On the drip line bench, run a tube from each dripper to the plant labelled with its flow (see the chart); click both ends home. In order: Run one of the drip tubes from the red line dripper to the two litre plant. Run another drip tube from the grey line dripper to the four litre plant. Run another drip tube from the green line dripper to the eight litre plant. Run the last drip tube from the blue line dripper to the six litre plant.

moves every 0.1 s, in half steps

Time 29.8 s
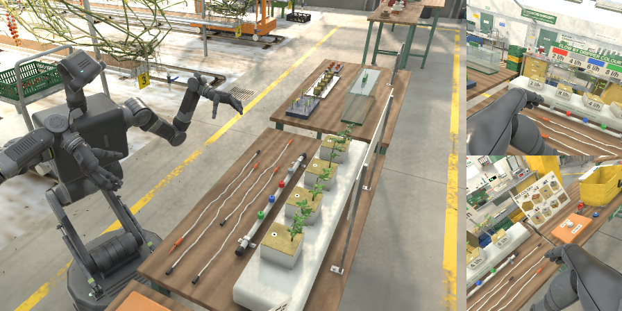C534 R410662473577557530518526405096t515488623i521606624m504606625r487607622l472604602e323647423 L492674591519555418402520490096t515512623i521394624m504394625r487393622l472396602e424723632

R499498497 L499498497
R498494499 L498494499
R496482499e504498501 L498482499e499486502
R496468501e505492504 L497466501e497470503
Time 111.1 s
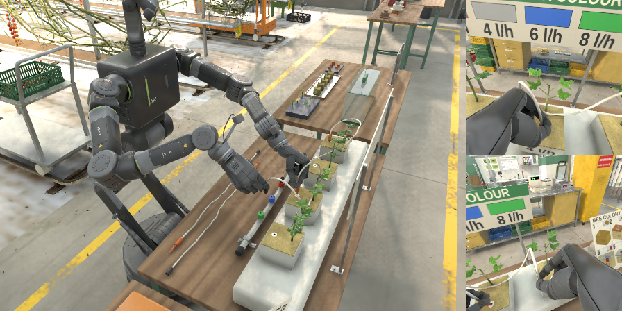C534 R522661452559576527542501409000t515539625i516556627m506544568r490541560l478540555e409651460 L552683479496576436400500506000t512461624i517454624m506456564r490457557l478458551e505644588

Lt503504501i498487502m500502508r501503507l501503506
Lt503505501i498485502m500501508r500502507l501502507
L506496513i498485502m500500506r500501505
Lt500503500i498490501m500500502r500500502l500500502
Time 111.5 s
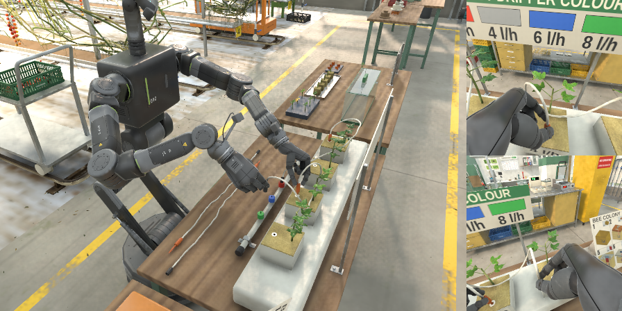C534 R522661453559576527542500409000t515539625i516556627m506544568r490541560l478540555e409651460 L553682481497577436400500505004t516466625i515438625m506457573r490460565l479461559e506643589

Li500498500m500499502r500500502l500500501
Li500502500m500500501
hold
hold
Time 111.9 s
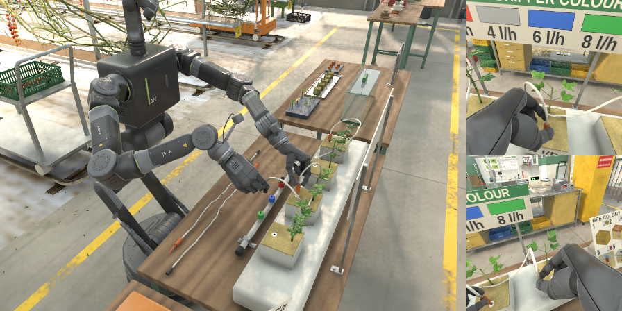C534 R522661453559576527542501409000t515539625i516556627m506544568r490541560l478540555e409651460 L553682480497577436400500506004t515467624i515439626m506457574r490460566l478461559e505643589

Li500501500
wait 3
L499496504
Le501492498
Lt500497500i500503500
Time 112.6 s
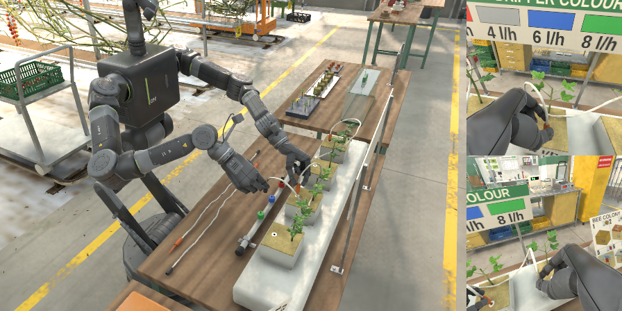C534 R522661453559576527542501409000t515539625i516556627m506544568r490541560l478540555e409651460 L553682480497577436400500506004t515467624i515439626m506457574r490460566l478461559e506643589

Lt500495500i501506500
hold
Lt500499500
Lt500492497i501509496m500500499r500500499l501500499
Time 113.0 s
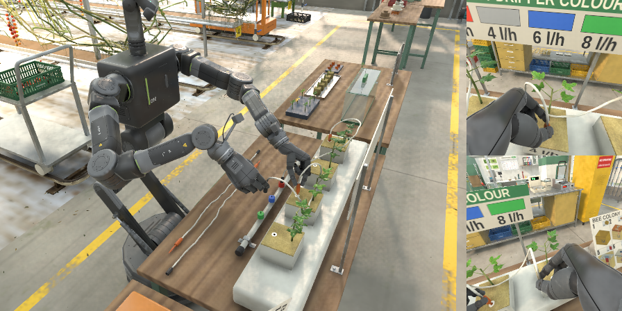C534 R522661453559576527542501409000t515539625i516556627m506544568r490541560l478540555e409651460 L553682480497577436400500506001t515465625i516442626m506457574r490460566l478461559e506642589

Lt502484494i503516493m500500497r500500497l501500497
Lt502478491i503520491
Lt502478491i504520491m500500497r500500497
Li500519491m500500497r500500497l501499497
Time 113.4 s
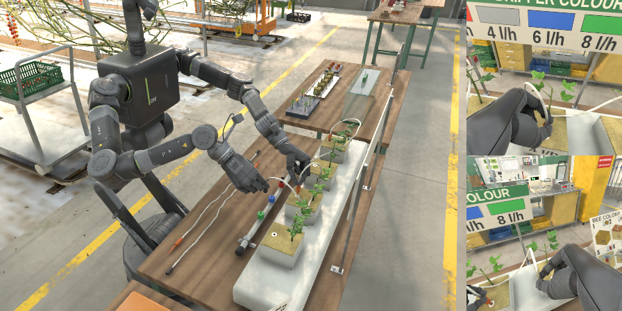C534 R522661453559576527542501409000t515539625i516556627m506544568r490541560l478540555e409651460 L553682480496577436400500506000t515460623i524452623m506457571r490460563l479461557e506642589

Lt501487495i495508496m500500497
Lt504486495i501512495m500500497r500500497
Lt504484494i502513494m500500497r500499497l500499498
Lt504483493i502515493m500500497
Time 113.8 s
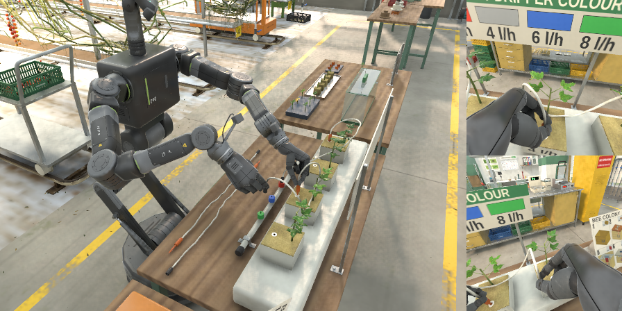C534 R522661453559576527541501409000t515539625i516556627m506544568r490541560l478540555e409651460 L553682480496577436400500506000t515460623i521451623m506456568r490460560l479460554e506642589

Lt503482493i499514493
Lt503481492i500515492m500499498r500499499l500499499
Lt504479491i503517491m500499498
L499498504500500500500t504478491i503518491r500499499
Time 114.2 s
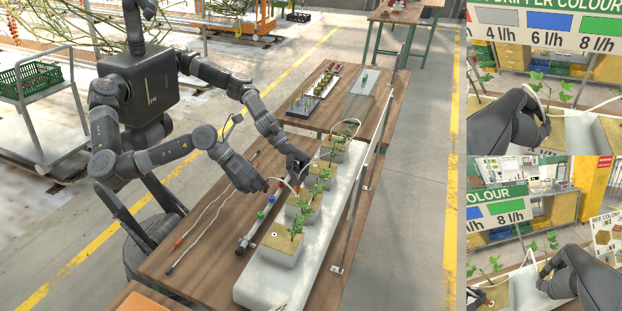C534 R522661452559576527541501409000t515539625i516556627m506544568r490541560l478540555e409651460 L553682480496576436400500506000t513460623i518451623m506455565r490458558l479458552e506642589

Lt505477490i504519490r499499499l500500499
Lt505476489i504520489m500500499r499499498
Li504521489
hold
Lr500499499
L499498504500500500500m500499499
hold
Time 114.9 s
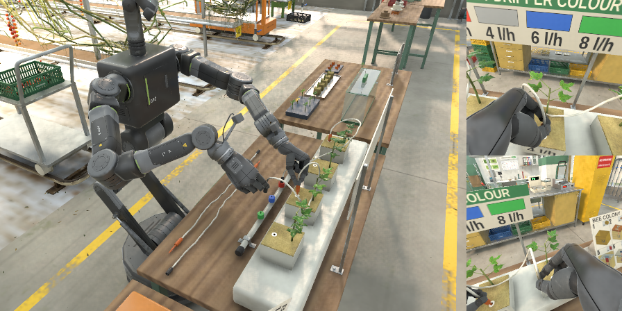C534 R522661453559576527542501409000t515539625i516556627m506544568r490541560l478540555e409651460 L552682479496576436400500506000t513459623i517451624m506455563r490457556l478459551e506642588

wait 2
Lt505477490i504520490m500501500
Lt504488495i502509495m500502503r500501502l500500501
Lt503503500i499494500m500503506r500502506l500501503
Lt502510502i498486502m500501510r500502509l501502507
Lt502512502i497485502r500502507l500501504
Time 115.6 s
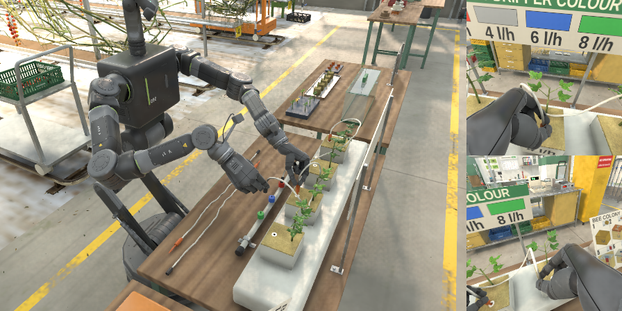C534 R522661452559576527542501409000t515539625i516556627m506544568r490541560l478540555e409651460 L552682479496577436400500506000t515464624i516443624m507457570r490459563l479460556e505642588

Lt501508501i498486502r500501505
Lt500503500i499495500m500500502r500500502l500500502
Li500500501r500500501
L499498504i500502500
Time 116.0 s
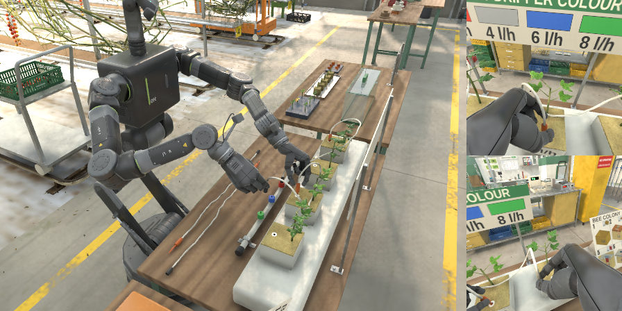C534 R522661453559576527542501409000t515539625i516556627m506544568r490541560l478540555e409651460 L552682480496577436400500506009t515470624i515435626m507457574r490460566l478460558e506642588

L504506506
L507514509500498500500l501500501
L506516508
L501512504
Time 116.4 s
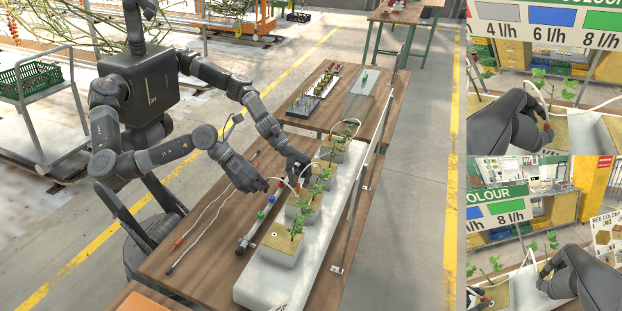C534 R522661453559576527542501409000t515539625i516556627m506544568r490541560l478540555e409651460 L554685480496577436400500505008t515470624i515436625m507457574r490460566l479460559e505643588

hold
hold
hold
L498498506
hold
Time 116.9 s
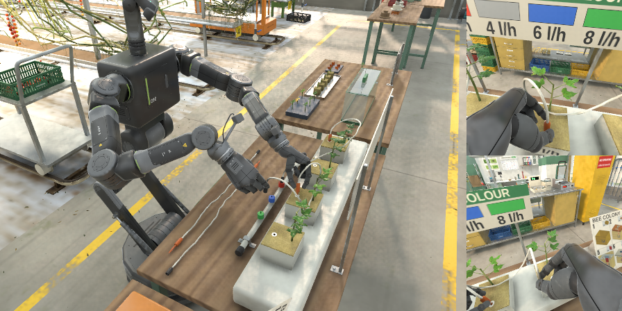C534 R522661453559576527542501409000t515539625i516556627m506544568r490541560l478540555e409651460 L554685480496577436400500505008t515470624i515436625m507457574r490460566l479460559e505644588

hold
hold
Lt500495500i500505500
hold
Li501505500
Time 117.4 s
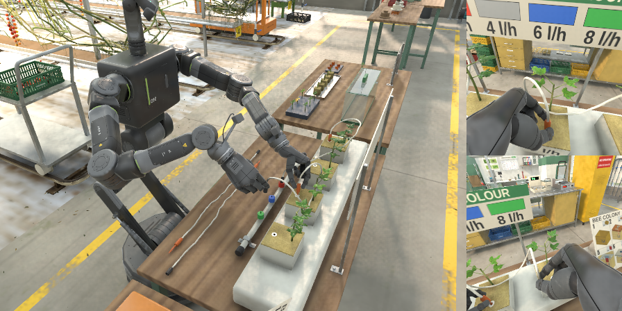C534 R522661453559576527542501409000t515539625i516556627m506544568r490541560l478540555e409651460 L554685481496577436400500505003t515467625i516440626m507457574r490460566l479460559e505644589

Lt500501500i501506500
Lt500492498i501508498
Lt503474490i505524489m500500498r500500497l500500498
Lt506458478i508536477m500500497
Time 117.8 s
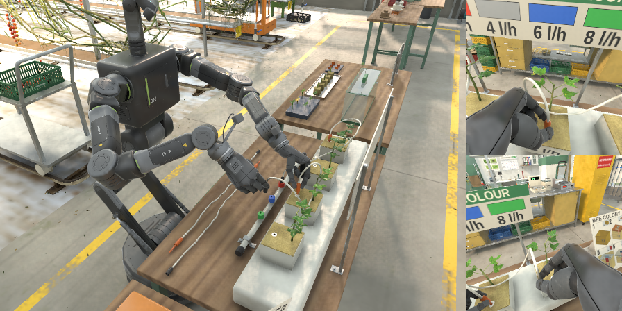C534 R522661453559576527542501409000t515539625i516556627m506544568r490541560l478540555e409651460 L554685481496577436400500505000t515466624i516444625m507457573r490460565l479460558e505644589

Lt507455472i509540472m500500497r500500497l500500497
Lt507455472i510540472m500500497r500500497
Lm500500497r500500497l501499498
Lt505463480i508538477m500500497r500500497l501499498
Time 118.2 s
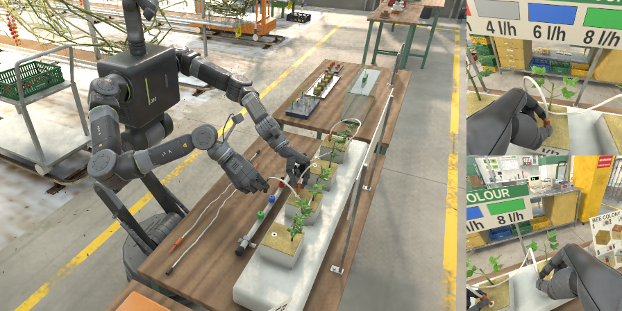C534 R522661453559576527542501409000t515539625i516556627m506544568r490541560l478540555e409651460 L553685480496577436400500506000t515462623i516442625m507457569r490460561l479460556e505644588

Lt504471486i507532483m500500497r500500497l501499498
Lt503479492i505525489m500500497l500500498
Lt503480492i504523490m500500497r500499497l500500498
Lm500500497l500500498
L499498504
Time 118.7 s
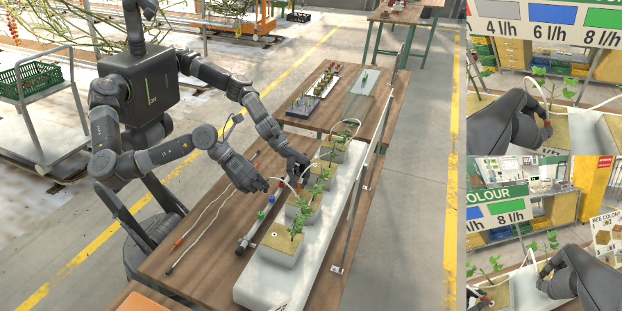C534 R522661453559576527542501409000t515539625i516556627m506544568r490541560l478540555e409651460 L554685481496577436400500505000t515464624i518442625m507456565r490459558l479459552e505644589

L499500502i503522490m500499498r500499498l500499498
L500504500
L499512502
L497518503t503477491i505524489m500499499r499498499
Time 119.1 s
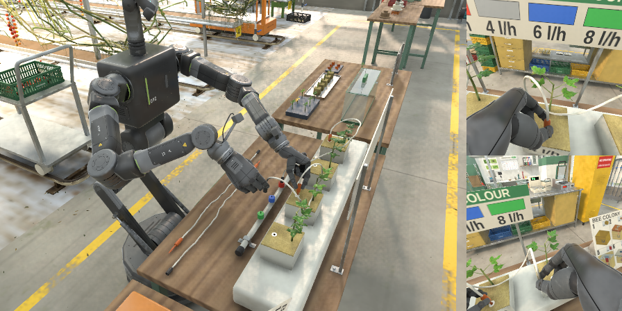C534 R522661453559576527542500409000t515539625i516556627m506544568r490541560l478540555e409651460 L554686480497576435400500506000t516464624i516442625m507455563r490458556l478458551e505644588

L498524506t503472488i506528486
L499528504t503468485i507532483
L499532504502500501500t503464481i508535479
L496532505t503460477i509538476
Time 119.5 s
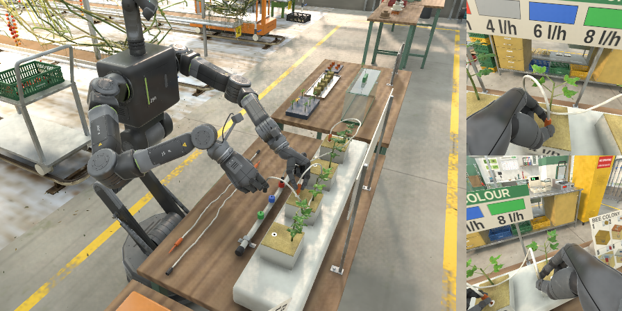C534 R522661453559576527542500409000t515539625i516556627m506544568r490541560l478540555e409651460 L554687480497576435400501506000t520464624i516444625m507455562r490457556l478458551e504645588

Lt503456473i509541472
L499528504
hold
Lt502458474i509542472
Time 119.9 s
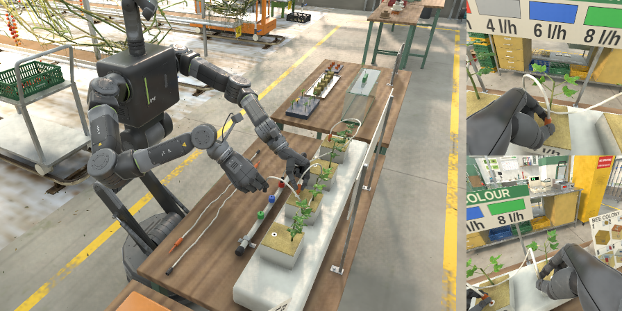C534 R522661453559576527542500409000t515539625i516556627m506544568r490541560l478540555e409651460 L554687480497576435400501506000t521462623i516442625m507455563r490457556l478458551e504645588

hold
hold
L499534504
L500542506
L500542506
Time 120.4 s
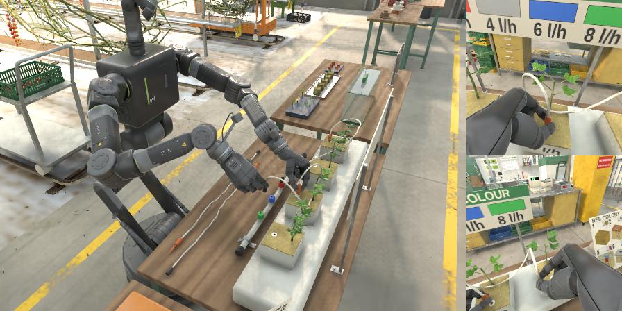C534 R522661453559576527542500409000t515539625i516556627m506544568r490541560l478540555e409651460 L553688480497575434400502506000t523461623i516442625m507455563r490457556l478458551e504646588

hold
hold
hold
L505518517t497469480
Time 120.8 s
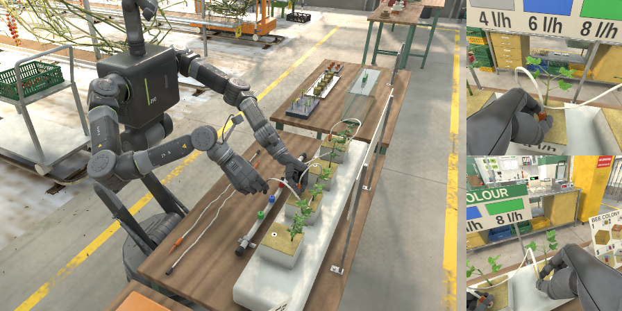C534 R522662451559576527541501409000t515539625i516556627m506544568r490541560l478540555e409651460 L552692478496576435400501507000t526449618i517448623m507455562r490457556l478458551e503647586

hold
Lt496474483i508536475
hold
hold
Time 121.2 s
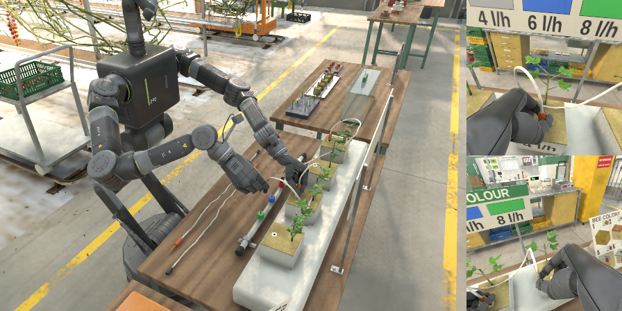C534 R522661452559576527541501409000t515539625i516556627m506544568r490541560l478540555e409651460 L552692478496576435400501507000t526449618i517448623m507455562r490457556l478458551e503647586

L510502525t497486493i503521490
L510496527t500500499i500501500
L510494525t500501500i500499500
Lt499500499i499499499
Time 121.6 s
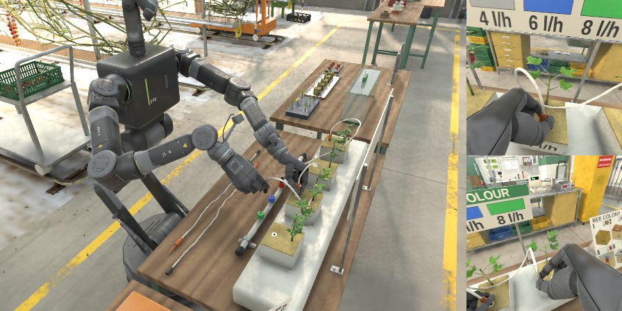C534 R522661452559576527542501409000t515539625i516556627m506544568r490541560l478540555e409651460 L552691479496576436400500507000t528453619i518445625m507455562r490457556l478458551e503647587

Lt498500499i499499499
L508496520t498499499i499499499
L507484517t497497498
L506472513i500502499
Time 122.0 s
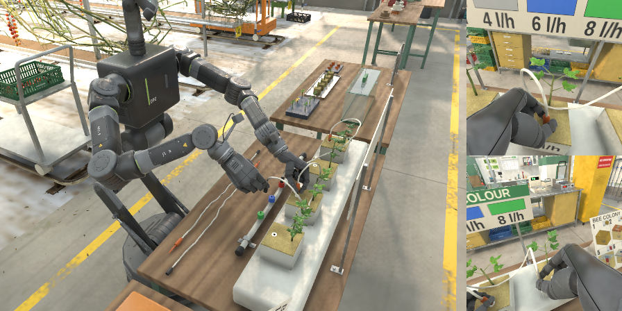C534 R522661453559576527542500409000t515539625i516556627m506544568r490541560l478540555e409651460 L553690480496577436400500506000t528460621i516441624m507455562r490457556l478458551e504647588

R499498502 L505458510t496492496
L506454508t497490495e509474503
L506454508t498488494i501504498
L506460508t498487494
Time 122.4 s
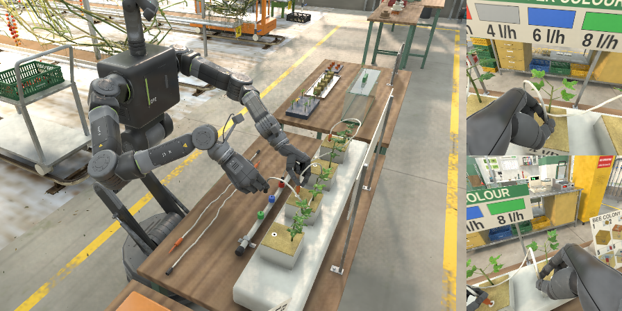C534 R522661453559576527542501409000t515539625i516556627m506544568r490541560l478540555e409652460 L554683480497577436400500506000t525457619i517443623m507455562r490457556l478458551e506643589

L501474509t498489495i500504498
Lt500489495i500503499
Lt496497499i499499501m500500502r500501502l500501501
Lt493502501i499497502m500503504r501503503l501503503
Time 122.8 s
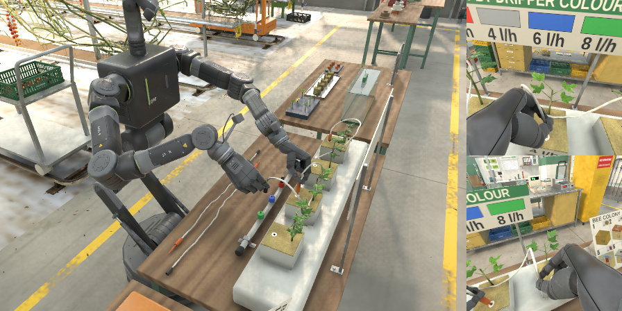C534 R522661452559576527542501409000t515539625i516556627m506544568r490541560l478540555e409651460 L553681480496577436400500506000t524454619i516443623m507455563r490458556l478459551e506642589

Lt491505503i499496502m500501507r500502506l501502505
Lt490508504i500496502m500501504r500501504
Lt489510504i499497501m500500503r500500503l500500503
L500500506t489510502m499500502r500500502
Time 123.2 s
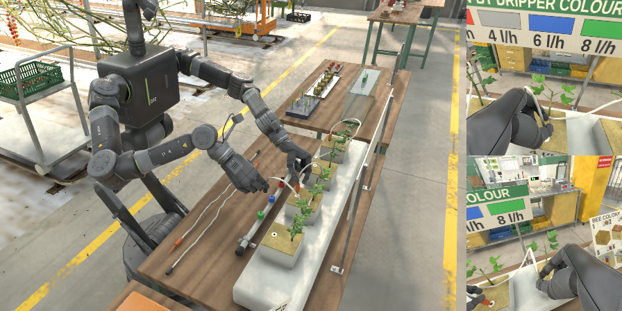C534 R522661453559576527542500409000t515539625i516556627m506544568r490541560l478540555e409651460 L554680481497576436400500506000t517463623i516439625m507457569r490459561l478461556e506641589

Lt490510502r500500502l500500502
Lt491508501m500500502r500500502
Lt498504500m500500502r500500502
Lt505499500m500500502r500500502l501500502
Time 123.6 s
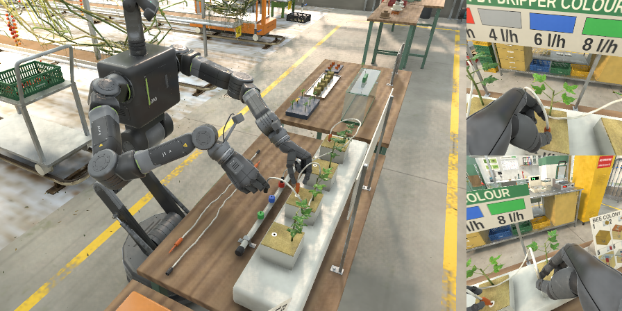C534 R522661453559576527542501409000t515539625i516556627m506544568r490541560l478540555e409652460 L554681481497577436400500505009t508472625i515438626m506457571r490459564l478461558e506642589

Lt507497500m500500502r500500502
Lm500500502
Lm500500502l500500501
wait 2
L499500504t500498499i500502499
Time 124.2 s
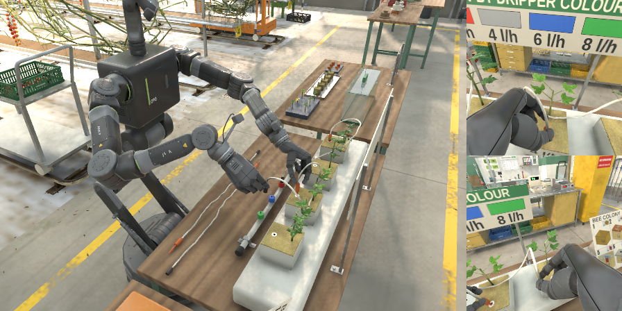C534 R522661453559576527542501409000t515539625i516556627m506544568r490541560l478540555e409652460 L554681481497577436400500506006t515469625i515438626m506457574r490459566l479461560e506642589

L500502506t501492498i501507498m500500499l500500499
Lt500499500i500501500m500500501l501500500
Lt501490497i501508497m500500499r500500499l500500499
Lt501480492i503517493m500500497r500500497l501500497
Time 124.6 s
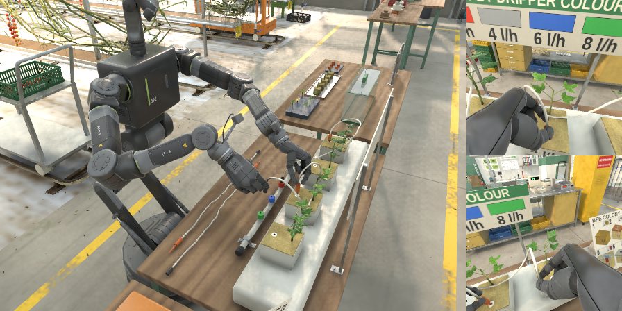C534 R522661452559576527541501409000t515539625i516556627m506544568r490541560l478540555e409652460 L554681481496577436400500506001t516465624i516442624m506457574r490459565l479461559e506642590

Lt501484494i502514495
Lt500493498i501504499m500500497r500500497
Lt499498500i500500501m500500497r500499498l500499498
Lt499497499m500500499l500499499
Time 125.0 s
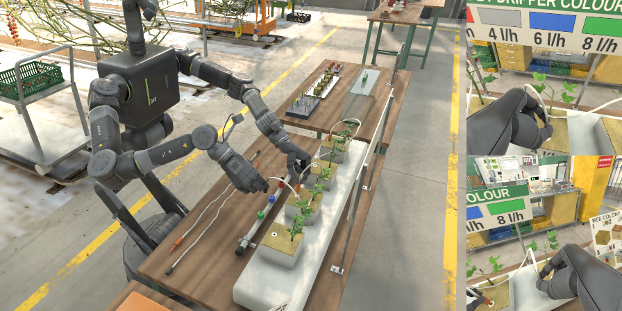C534 R522661452559576527542501409000t515539625i516556627m506544568r490541560l478540555e409652460 L554681481496577436400500506000t516463624i517446624m507457569r490459562l479460556e506642590

L499498504t499495499i500501500
Li500502499m500500501r500500501l500500501
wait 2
L500500500
L501504498
L500508500
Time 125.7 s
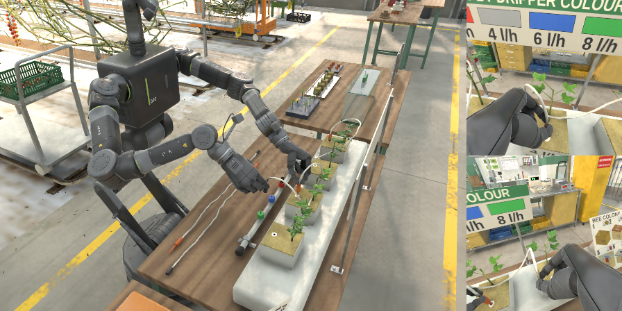C534 R522661453559576527542500409000t515539625i516556627m506544568r490541560l478540555e409652460 L554681481497577436400500506000t516462624i516445624m507457570r490459562l479460556e506642589

L499516502
L499522504t500494498i501504499
L499528504i501505499
Lt499492497i501506498
